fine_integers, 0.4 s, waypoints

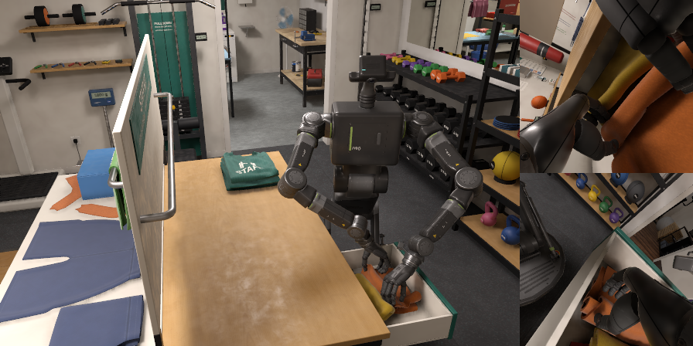R 356 21 713, 13 -11 -99, -24 96 -14, 43, tips 15 18 125, 21 76 125, 4 76 125, -12 76 121, -28 78 109. L 534 76 714, 34 6 -94, -35 93 -6, 40, tips 15 -19 125, 21 -74 126, 4 -74 125, -13 -75 122, -28 -76 109. Base. Camera 1753 -269 1837, -89 -10 -44, -10 99 -3
35572,2074,71266,-3810,29955,-1902,4257,1499,1806,12451,2095,7559,12532,390,7566,12533,-1244,7586,12121,-2760,7774,10879,53395,7598,71425,-5111,27411,10,4021,1541,-1926,12473,2067,-7447,12562,401,-7446,12482,-1297,-7526,12157,-2783,-7638,10913,0,0,0

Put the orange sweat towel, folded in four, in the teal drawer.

35559,2083,71477,-3814,29952,-1901,4243,1508,1819,12453,2103,7580,12539,389,7545,12527,-1241,7593,12117,-2784,7740,10906,53477,7750,71735,-5112,27409,13,4023,1510,-1868,12442,2067,-7479,12545,403,-7484,12493,-1321,-7486,12168,-2806,-7600,10934,2,9,4
